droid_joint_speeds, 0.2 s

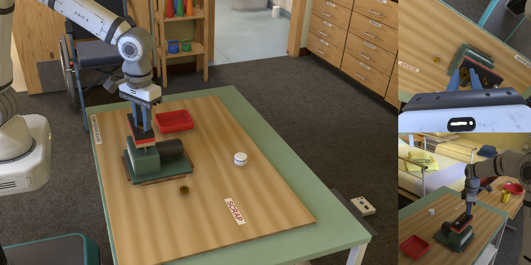R joints 31 14 106 0 60 -67, 466 -240 187, 0 0 -100, -60 80 0, 23. Torso joints 461. Base. Camera 367 -1162 746, 23 81 -54, 96 -27 0

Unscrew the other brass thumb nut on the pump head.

[0.00, 0.00, 0.00, 0.00, 0.00, -1.96, 1.00, 0.000, 0.000, 0.000, 0.00]
